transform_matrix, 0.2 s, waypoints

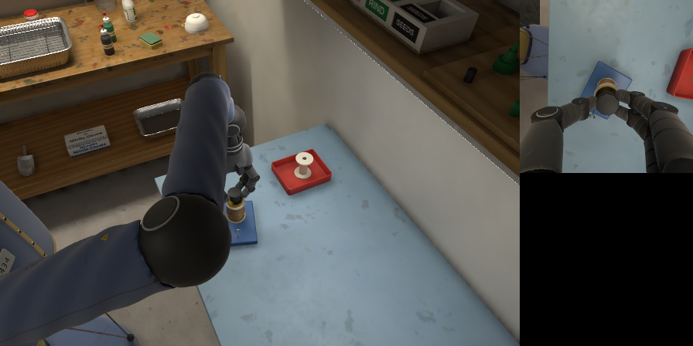R 690 130 132, 0 1 -100, 93 36 1, 28, tips 0 -26 176, 15 24 177, -15 25 177. Base. Camera 612 -594 1017, 14 66 -74, 98 -20 1
matrix: -0.356 0.935 0.004 0.690 0.935 0.356 0.012 0.130 0.009 0.008 -1.000 0.132; gripper: 0.028; thumb: 0.000 -0.026 0.176; index: 0.015 0.024 0.177; middle: -0.015 0.025 0.177
base: 0.000 0.000 0.000

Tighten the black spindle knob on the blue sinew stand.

matrix: -0.349 0.937 0.006 0.691 0.937 0.349 0.010 0.128 0.007 0.009 -1.000 0.131; gripper: 0.013; thumb: 0.000 -0.001 0.165; index: 0.015 0.006 0.170; middle: -0.015 0.007 0.171
